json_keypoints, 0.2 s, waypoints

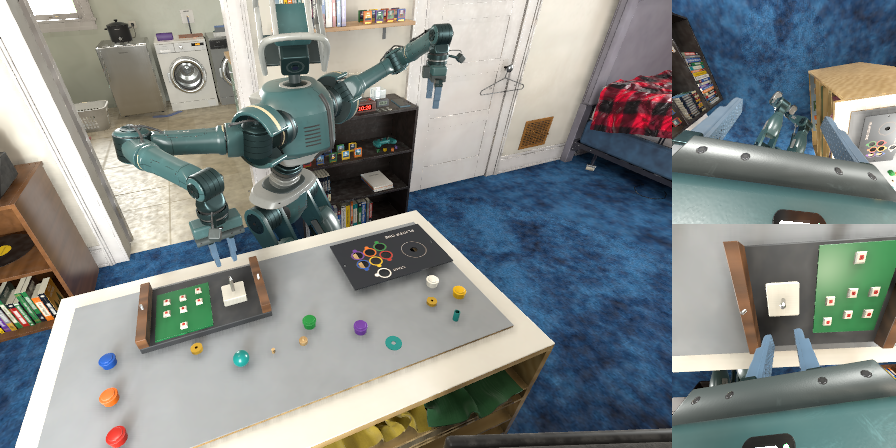R 164 -513 987, 1 0 -100, -47 -88 0, 29. L 370 347 1173, 0 0 -100, 50 -86 0, 110. Base. Camera 761 -941 1573, -43 69 -58, 85 52 -2
{"right": {"points": [163.1, -512.5, 1107.2, 175.4, -491.0, 987.2, 152.1, -534.4, 987.2]}, "left": {"points": [370.0, 347.2, 1292.6, 402.9, 290.6, 1172.9, 337.6, 403.0, 1172.4]}, "base": [0.0, 0.0, 0.000]}

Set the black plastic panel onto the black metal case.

{"right": {"points": [207.1, -468.9, 1107.2, 215.2, -444.0, 987.5, 200.3, -491.0, 986.9]}, "left": {"points": [370.2, 347.2, 1292.4, 403.1, 290.5, 1172.7, 337.8, 402.9, 1172.2]}, "base": [0.0, 0.1, 0.000]}
